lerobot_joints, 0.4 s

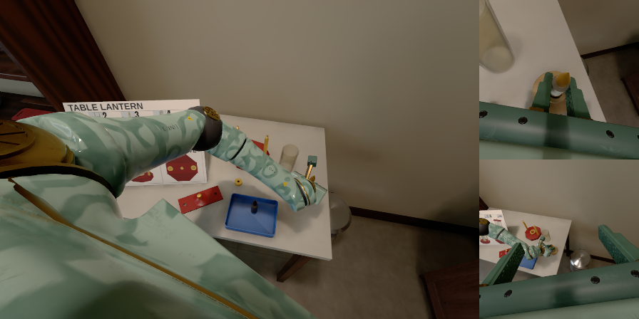R joints 86 67 -30 129 -106 92 -10, 375 -203 1448, 62 60 -50, 74 -67 11, 110. L joints 62 15 -111 76 26 -65 -58, 530 70 859, 71 -3 -70, -4 -100 0, 20. Torso joints 459. Base. Head 37 53. Camera 91 44 1488, 48 36 -80, 60 -80 0
{"right_j1.pos": 86.1, "right_j2.pos": 66.7, "right_j3.pos": -29.8, "right_j4.pos": 129.5, "right_j5.pos": -106.3, "right_j6.pos": 91.9, "right_j7.pos": -10.3, "right_grip.pos": 100, "left_j1.pos": 61.6, "left_j2.pos": 15.2, "left_j3.pos": -111.1, "left_j4.pos": 76.2, "left_j5.pos": 26.0, "left_j6.pos": -65.4, "left_j7.pos": -57.6, "left_grip.pos": 19, "t1.pos": 459.1, "forward.pos": 0.0, "left.pos": 0.0, "turn_left.pos": 0.0, "pan.pos": 36.5, "tilt.pos": 53.2}

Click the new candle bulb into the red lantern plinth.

{"right_j1.pos": 86.2, "right_j2.pos": 66.6, "right_j3.pos": -29.8, "right_j4.pos": 129.5, "right_j5.pos": -106.4, "right_j6.pos": 92.0, "right_j7.pos": -10.2, "right_grip.pos": 100, "left_j1.pos": 64.5, "left_j2.pos": 26.5, "left_j3.pos": -110.9, "left_j4.pos": 93.4, "left_j5.pos": 28.4, "left_j6.pos": -74.8, "left_j7.pos": -53.2, "left_grip.pos": 0, "t1.pos": 459.1, "forward.pos": 0.0, "left.pos": 0.0, "turn_left.pos": 0.0, "pan.pos": 36.5, "tilt.pos": 53.2}
